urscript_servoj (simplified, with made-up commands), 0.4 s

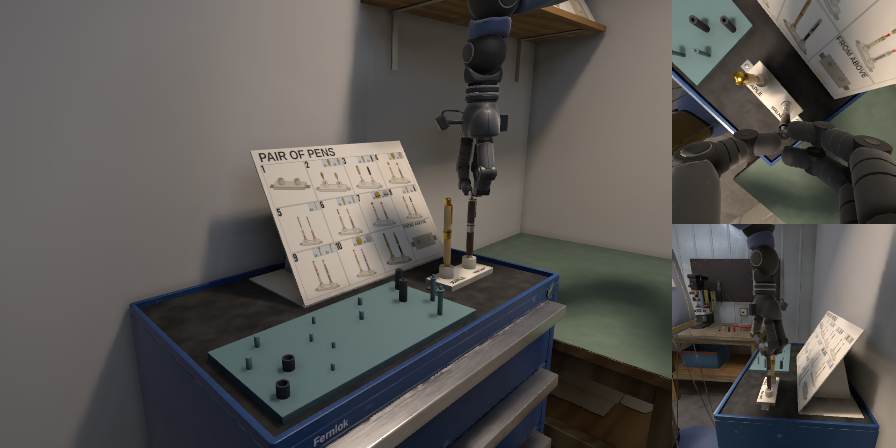R joints 131 59 -136 122 -72 11 -159, 619 -421 167, 0 0 -100, 58 -81 0, 2, tips 0 -14 159, 15 13 161, -15 8 159. Torso joints 820. Base. Camera 304 400 312, 62 -75 -23, -77 -63 -2
servoj([2.2881, 1.0360, -2.3715, 2.1284, -1.2607, 0.1988, -2.7779])
rq_move(251)
set_thumb([0.000, -0.014, 0.159])
set_index([0.015, 0.013, 0.161])
set_middle([-0.015, 0.008, 0.159])
set_torso([0.820])
set_base([0.000, 0.000, 0.0000])

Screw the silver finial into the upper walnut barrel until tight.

servoj([2.2778, 1.0417, -2.3590, 2.1293, -1.2667, 0.1930, -2.7784])
rq_move(255)
set_thumb([0.000, -0.011, 0.157])
set_index([0.015, 0.008, 0.158])
